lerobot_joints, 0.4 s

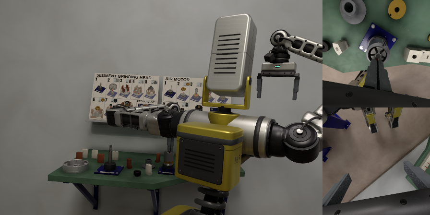R joints 139 33 -78 100 -37 115 -96, 255 -115 424, 0 0 -100, 0 100 0, 110. L joints 113 94 -103 131 -85 99 86, 289 366 127, 0 0 -100, 76 -65 0, 2. Torso joints 392. Base. Camera -714 -283 418, 81 58 -7, 58 -81 5
{"right_j1.pos": 139.5, "right_j2.pos": 32.7, "right_j3.pos": -78.1, "right_j4.pos": 99.5, "right_j5.pos": -37.5, "right_j6.pos": 115.0, "right_j7.pos": -95.9, "right_grip.pos": 100, "left_j1.pos": 112.5, "left_j2.pos": 94.2, "left_j3.pos": -102.6, "left_j4.pos": 130.6, "left_j5.pos": -85.0, "left_j6.pos": 98.6, "left_j7.pos": 86.2, "left_grip.pos": 2, "t1.pos": 391.9, "forward.pos": 0.0, "left.pos": 0.0, "turn_left.pos": 0.0}

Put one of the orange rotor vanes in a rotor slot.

{"right_j1.pos": 139.5, "right_j2.pos": 32.7, "right_j3.pos": -78.1, "right_j4.pos": 99.5, "right_j5.pos": -37.5, "right_j6.pos": 115.0, "right_j7.pos": -95.9, "right_grip.pos": 100, "left_j1.pos": 111.5, "left_j2.pos": 94.4, "left_j3.pos": -103.3, "left_j4.pos": 130.8, "left_j5.pos": -86.1, "left_j6.pos": 97.3, "left_j7.pos": 86.1, "left_grip.pos": 0, "t1.pos": 391.9, "forward.pos": -0.2, "left.pos": 0.1, "turn_left.pos": 0.0}
